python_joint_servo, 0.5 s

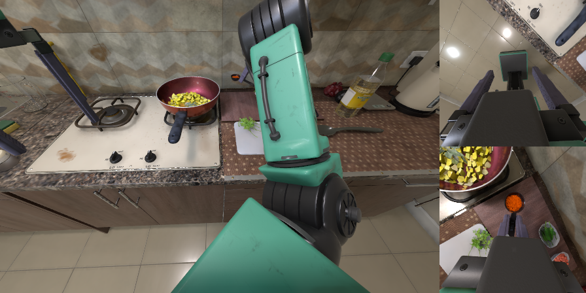R joints 137 21 111 70 60 66 85, 471 -598 174, 44 -9 -89, 15 -97 17, 12. L joints 147 8 -102 74 145 -104 66, 391 -15 310, 0 0 -100, 0 -100 0, 80. Torso joints 687. Camera 107 -60 451, 45 -49 -75, -73 -68 0
right.servo_j([2.399, 0.374, 1.945, 1.226, 1.040, 1.151, 1.481])
right.gripper.move(0.012)
left.servo_j([2.565, 0.139, -1.779, 1.283, 2.532, -1.809, 1.159])
left.gripper.move(0.080)
torso.move(0.687)

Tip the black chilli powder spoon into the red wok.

right.servo_j([2.406, 0.179, 2.015, 1.432, 1.123, 1.120, 1.879])
right.gripper.move(0.008)
left.servo_j([2.565, 0.140, -1.780, 1.286, 2.532, -1.808, 1.159])
